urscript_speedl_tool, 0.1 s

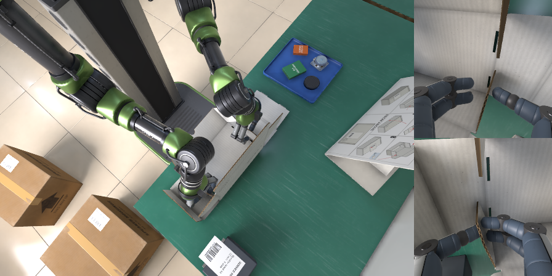R -90 799 84, 20 98 -7, 64 -8 76, 0, tips 0 -8 129, 12 6 129, -12 11 131. L 58 785 277, 3 95 -32, 64 22 74, 25, tips 0 22 129, 12 -21 130, -12 -21 131. Base. Camera 846, -10 94 32, 99 11 0

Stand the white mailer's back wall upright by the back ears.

speedl(in_tool([0.000, 0.000, 0.000, 0.00, 0.00, 0.00]), a=5) # right
rq_move(255) # right
set_thumb([0.000, 0.000, 0.000]) # right
set_index([0.000, 0.000, 0.000]) # right
set_middle([0.000, 0.000, 0.000]) # right
speedl(in_tool([0.000, 0.000, 0.000, 0.00, 0.00, 0.00]), a=5) # left
rq_move(202) # left
set_thumb([0.000, 0.000, 0.000]) # left
set_index([0.000, 0.000, 0.000]) # left
set_middle([0.000, 0.000, 0.000]) # left
set_base([0.000, 0.000, 0.00])
